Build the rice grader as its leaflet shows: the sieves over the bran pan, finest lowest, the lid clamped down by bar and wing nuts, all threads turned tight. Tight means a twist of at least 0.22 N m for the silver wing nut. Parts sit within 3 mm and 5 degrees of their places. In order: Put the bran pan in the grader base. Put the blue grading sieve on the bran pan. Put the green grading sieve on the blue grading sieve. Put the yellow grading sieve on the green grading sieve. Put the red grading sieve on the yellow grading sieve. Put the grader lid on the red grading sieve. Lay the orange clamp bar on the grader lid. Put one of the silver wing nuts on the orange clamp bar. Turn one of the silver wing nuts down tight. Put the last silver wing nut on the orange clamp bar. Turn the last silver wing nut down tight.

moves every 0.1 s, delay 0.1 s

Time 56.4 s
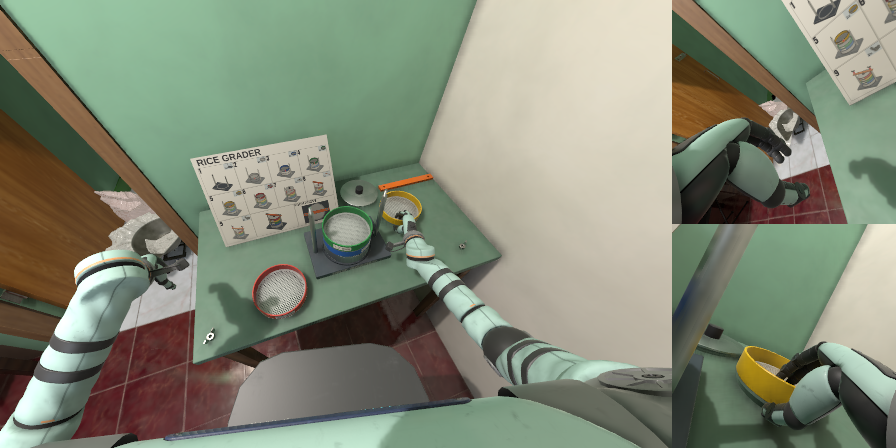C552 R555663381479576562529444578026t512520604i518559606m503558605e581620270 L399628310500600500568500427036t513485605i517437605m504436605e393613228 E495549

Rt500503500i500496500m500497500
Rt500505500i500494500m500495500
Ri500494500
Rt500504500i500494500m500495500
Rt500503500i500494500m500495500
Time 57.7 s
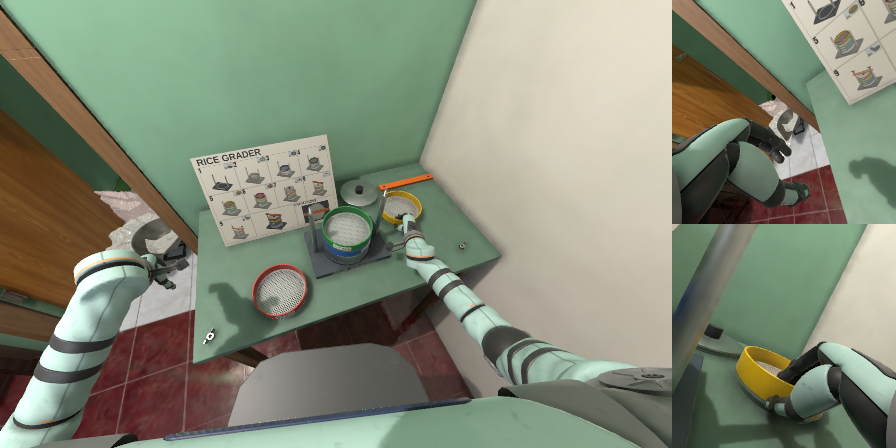C552 R555663381479576562529444578004t513528604i518546606m503544605e581620270 L399628310500600500568500427036t513485605i517437605m504436605e393613228 E495549

Rt501515495i499489496
Ri499488496m501497499
R501493499501500500500i499489495
R501486499
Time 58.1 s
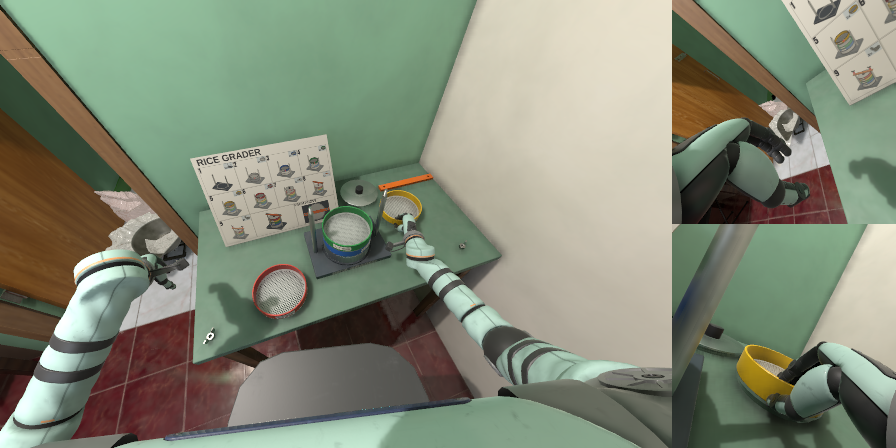C552 R555663381479576562529445578001t513530604i518544606m504542604e581620270 L399628310500600500568500427036t513485605i517437605m504436605e393613228 E495549

R500477500i499490496m500499499
R500471499 L500498498
R500474498
R500482499
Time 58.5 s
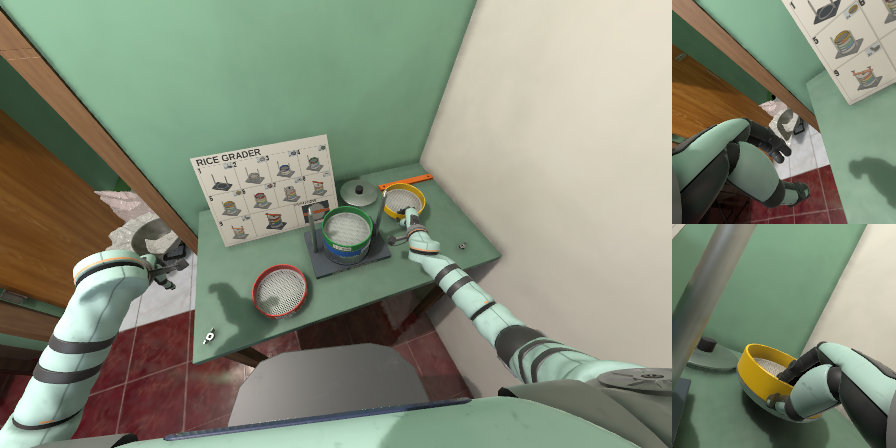C552 R555654381479576562529444578000t513530604i518544605m504542604e586618270 L398628310500600500568500427036t513485605i517437605m504436605e392613228 E495549

R500490499
hold
hold
hold
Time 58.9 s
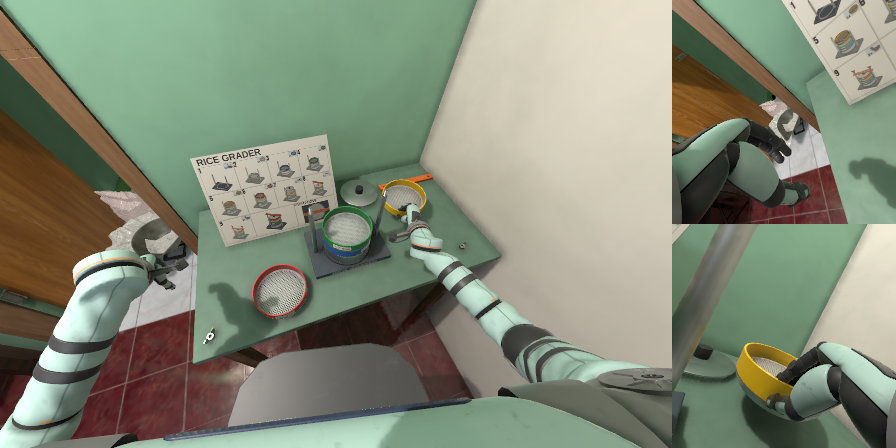C552 R555651381479576562529444578000t513530604i518543605m504542604e588617270 L398628310500600500568500427036t513485605i517437605m504436605e392613228 E495549

R500490500501499500500
R499480501e511491506
R496468502500499500500
R494459503499498500500
